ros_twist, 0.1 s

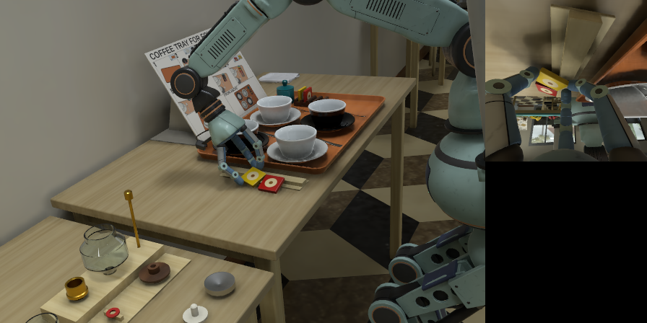R 403 211 793, -56 -7 -83, -32 -90 29, 34, tips 0 -55 147, 9 6 147, -9 5 147. Base. Camera -157 1152 1305, 49 -77 -41, -87 -49 -11

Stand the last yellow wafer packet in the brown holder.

twist: {linear: {x: 0.000, y: 0.000, z: 0.042}, angular: {x: 0.00, y: 0.00, z: 0.00}}
gripper: {position: 0.031}
thumb: {thumb_x: 0.000, thumb_y: 0.000, thumb_z: 0.000}
index: {index_x: 0.000, index_y: 0.000, index_z: 0.000}
middle: {middle_x: 0.000, middle_y: 0.000, middle_z: 0.000}
cmd_vel: {linear: {x: 0.000, y: 0.000}, angular: {z: 0.00}}
